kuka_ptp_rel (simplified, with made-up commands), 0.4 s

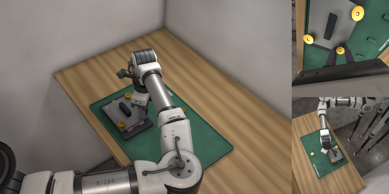R joints 23 90 -88 106 -89 92 -54, 666 247 52, 0 0 -100, 69 73 0, 25. Torso joints 631. Base. Camera 399 -345 819, 29 62 -73, 91 -41 1

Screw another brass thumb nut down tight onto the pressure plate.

PTP_REL {A1 -0.09, A2 -0.01, A3 -0.09, A4 -0.06, A5 -0.06, A6 0.07, A7 47.69}
GRIP(18.6)
